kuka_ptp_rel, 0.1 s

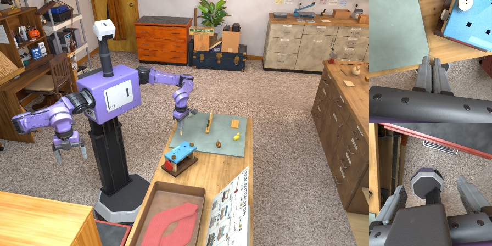R joints 144 85 59 99 -22 -147 109, 418 -481 333, 0 0 -100, -57 -82 0, 94. L joints 77 44 108 106 -51 -127 -69, 485 159 187, -1 1 -100, 11 -99 -1, 7. Torso joints 801. Base. Camera 1397 -844 1130, -55 62 -56, 75 66 -1

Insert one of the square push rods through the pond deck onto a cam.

L: PTP_REL {A1 1.21, A2 -4.43, A3 -0.55, A4 -4.36, A5 -0.21, A6 -0.10, A7 -1.05}
L: GRIP(0.0)
